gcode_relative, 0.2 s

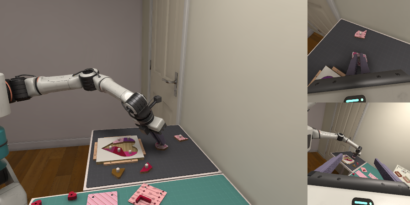R 403 -157 319, 30 95 -7, 92 -27 27, 128. L 627 493 27, 11 59 -80, 98 -18 1, 11. Base. Camera 974 -218 435, -46 84 -28, 87 49 3

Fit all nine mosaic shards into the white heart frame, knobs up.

T2 G91 G1 X-0.1 Y0.3 Z4.8 A0.0 B0.0 C-0.5 S0.0
